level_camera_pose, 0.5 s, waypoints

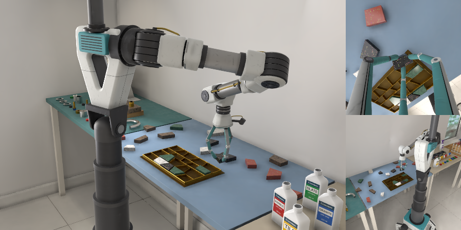R 213 682 1487, 1 100 0, -69 1 -73, 33, tips 0 -22 199, 19 11 199, -21 12 199. Base. Camera 752, 0 31 95, 100 0 0
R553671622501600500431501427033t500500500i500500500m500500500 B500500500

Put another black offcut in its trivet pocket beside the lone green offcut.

R525674627500600500459500409019t500511497i485493495m517488493
